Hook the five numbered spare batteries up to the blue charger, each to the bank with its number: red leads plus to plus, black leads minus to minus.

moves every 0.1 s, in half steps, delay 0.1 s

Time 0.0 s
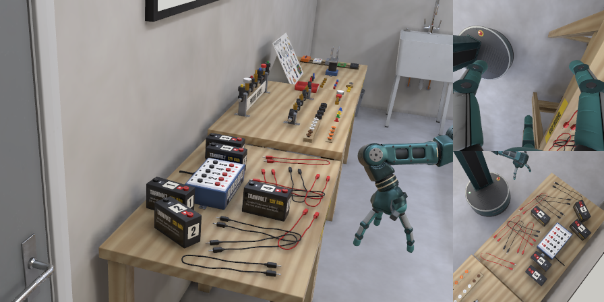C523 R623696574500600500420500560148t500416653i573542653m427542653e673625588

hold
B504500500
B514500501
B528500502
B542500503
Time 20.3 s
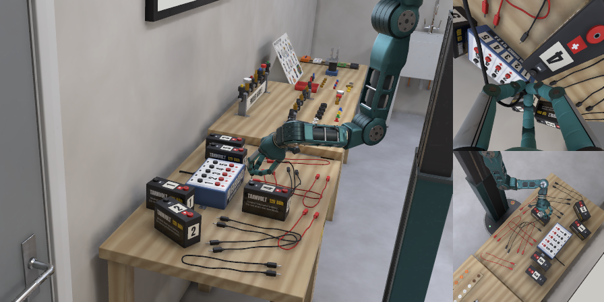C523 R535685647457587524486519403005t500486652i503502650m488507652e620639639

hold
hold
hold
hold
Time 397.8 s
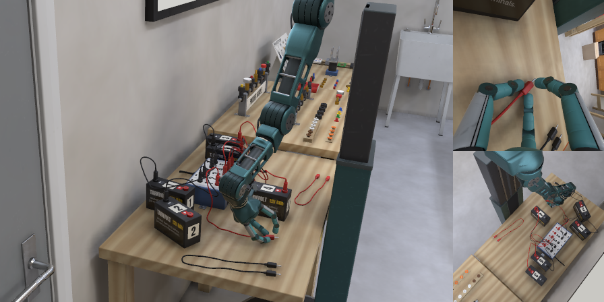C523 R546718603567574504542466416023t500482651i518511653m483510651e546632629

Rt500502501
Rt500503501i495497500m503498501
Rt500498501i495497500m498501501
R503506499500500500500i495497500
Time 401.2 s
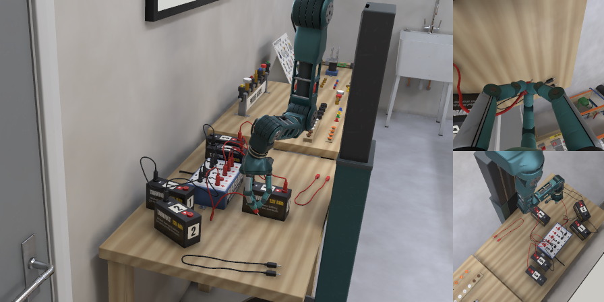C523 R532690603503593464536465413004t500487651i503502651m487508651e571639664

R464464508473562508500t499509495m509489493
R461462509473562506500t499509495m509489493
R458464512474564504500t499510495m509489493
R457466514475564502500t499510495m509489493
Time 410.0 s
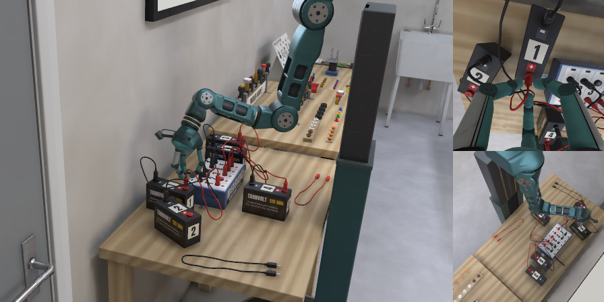C523 R478684633501600500564499577020t500482652i516509652m484509653e553638656

Rt500505500i496498500m505497500
Rt500505500i496498500m505497500
Rt500505500i496498500m505497500
Rt500505500i496498500m505497500
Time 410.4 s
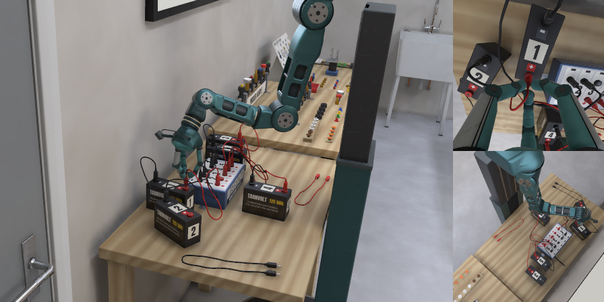C523 R478684633501600500564499577008t500488652i511507652m490506653e553638656

Rt500505500i496498500m505497500
R500504500t500505500i496498500m505497499
R500510500t500506499i496497500m506496499
R500516500t500502499i495497500m502499499
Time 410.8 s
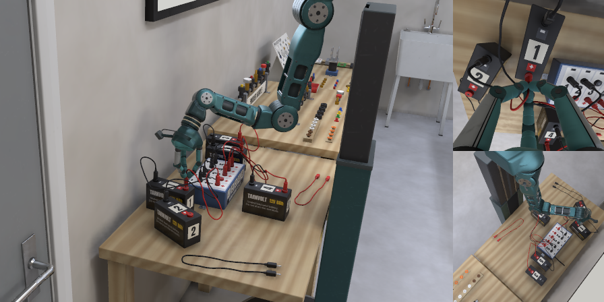C523 R478684633500600500564500577002t500491654i508505653m492505654e553638656

R500520500i494497499
R502522501i495497499m502499498
R502524501t500507497i493496495m508495496
R503526503t500511495i489494493m512493494
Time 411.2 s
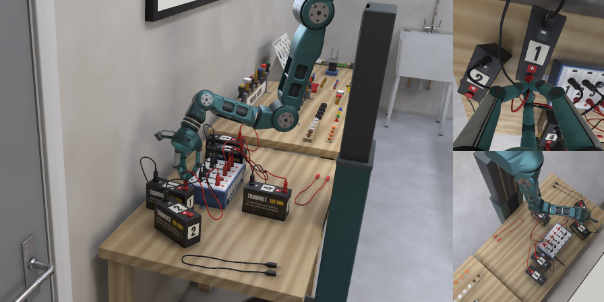C523 R478685633500600500564500577001t500491654i507504654m492505653e553638656

R501526503t500513494i486492491m515491492
R500520500
R500524500
R500526500
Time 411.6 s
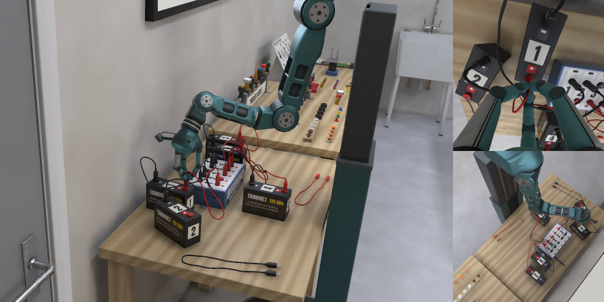C523 R478686633500600500564500577001t500491653i507504654m492504653e553638656

R500528500
hold
R500530500
hold
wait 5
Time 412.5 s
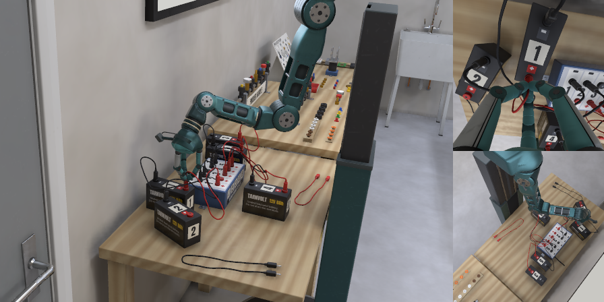C523 R478686633500600499564501577001t500492653i507504654m492504653e553638656

hold
R499530502
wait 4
R496504498500500500500t500511494i487492491m514492492
R500502500t500504497i494497495m507496496
Rt500494499i505503498m496502499
R502502501t500488499i511506499m490506499
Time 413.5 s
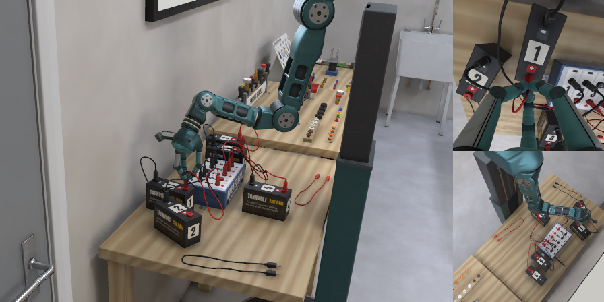C523 R478686633500600499564500577001t500491653i507504653m492505653e554639656

R502496501t500487500i512507500m488507500
R502484501i509505501
R500466500t500497500m496503500
R500450500i501500500
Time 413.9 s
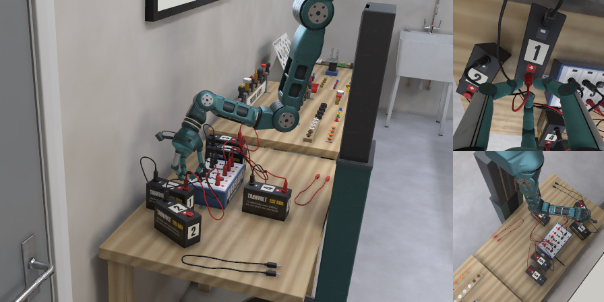C523 R478684633500600499564501577026t500478653i518511652m481511652e554638656

R498430499
R500422500
R500446500
hold
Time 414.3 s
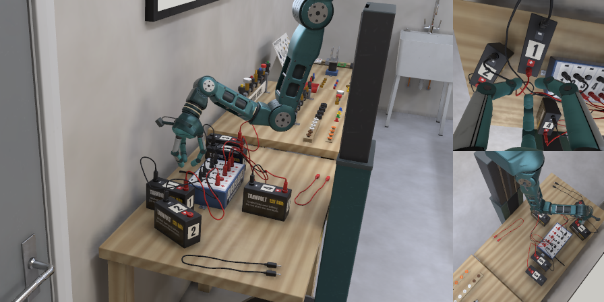C523 R478670633499600499564501577027t500478652i519511652m481511652e550638656

hold
hold
R500500500
R503500497498498499500
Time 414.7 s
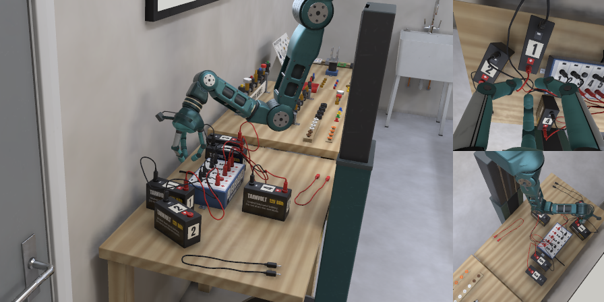C523 R478669633500600500564501577027t500478652i519511652m481511652e550638656

R517498481496488498500
R535498461493474495500
R554496436491458492500
R569494421487448490500
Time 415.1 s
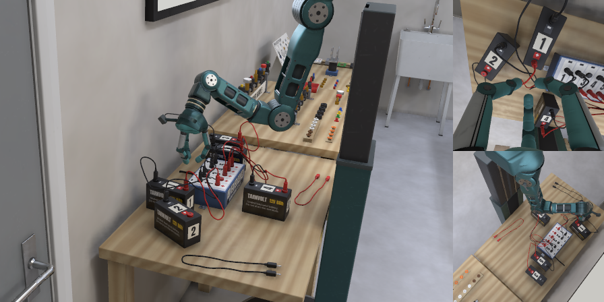C523 R485668626503600496550502587026t500478652i519511652m481511652e551638655

R577496414487444490500
R577502414486442487500
R576516415485442485500
R573530418485444485500
